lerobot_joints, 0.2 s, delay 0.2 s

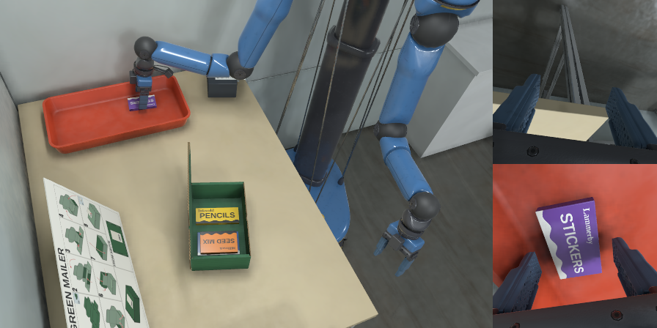R joints 62 10 95 3 -96 -15, 306 -611 820, 12 -12 -99, 73 69 0, 81. L joints 30 2 105 10 -89 -58, 471 397 825, 34 0 -94, 47 87 17, 75. Torso joints 677. Base. Camera 1195 187 1996, -56 -22 -80, -47 88 8
{"right_j1.pos": 61.7, "right_j2.pos": 10.4, "right_j3.pos": 95.1, "right_j4.pos": 2.7, "right_j5.pos": -96.0, "right_j6.pos": -14.5, "right_grip.pos": 86, "left_j1.pos": 30.0, "left_j2.pos": 1.9, "left_j3.pos": 104.8, "left_j4.pos": 9.9, "left_j5.pos": -89.4, "left_j6.pos": -58.5, "left_grip.pos": 80, "t1.pos": 676.9, "forward.pos": 0.0, "left.pos": 0.0, "turn_left.pos": 0.0}

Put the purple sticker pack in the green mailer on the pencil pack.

{"right_j1.pos": 61.6, "right_j2.pos": 10.0, "right_j3.pos": 91.9, "right_j4.pos": 2.6, "right_j5.pos": -92.3, "right_j6.pos": -14.7, "right_grip.pos": 79, "left_j1.pos": 30.0, "left_j2.pos": 1.9, "left_j3.pos": 104.8, "left_j4.pos": 9.9, "left_j5.pos": -89.4, "left_j6.pos": -58.5, "left_grip.pos": 80, "t1.pos": 676.9, "forward.pos": -0.2, "left.pos": 0.2, "turn_left.pos": 0.0}
